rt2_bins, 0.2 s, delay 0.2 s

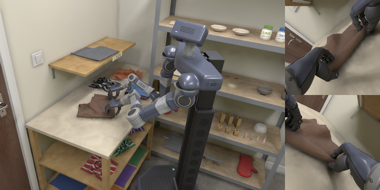R 459 -388 834, 25 1 -97, 97 2 25, 4, tips 15 32 125, 22 51 126, 8 52 126, -12 46 121, -28 49 109. L 452 -204 834, 21 -6 -98, -93 31 -22, 46, tips 15 -17 124, 21 -77 125, 4 -77 125, -13 -78 122, -27 -80 109. Base. Camera 446 1246 1837, -12 -85 -50, -99 10 7

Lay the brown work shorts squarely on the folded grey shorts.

0 128 128 128 128 128 130 255 128 128 128 128 128 128 128 128 128 128 128 128 128 128 128 128 128 125 128 128 128 132 128 128 128 128 128 128 128 128 128 128 128 128 128 128 128 128 128 128
